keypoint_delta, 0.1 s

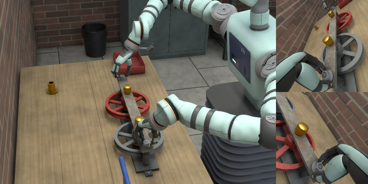R -60 859 1487, 1 100 1, -84 2 -54, 27, tips 13 20 105, 18 59 105, 3 59 105. L 32 858 1052, 1 100 0, 78 -1 -62, 28, tips 13 -19 104, 17 -59 105, 3 -59 105. Base. Camera 970, 0 53 85, 100 0 0

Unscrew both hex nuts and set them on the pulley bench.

R499499500510501479486501519t500500500i500500500m500500500 L499500500484499481516499517t500500500i500500500m500500500 B500500500
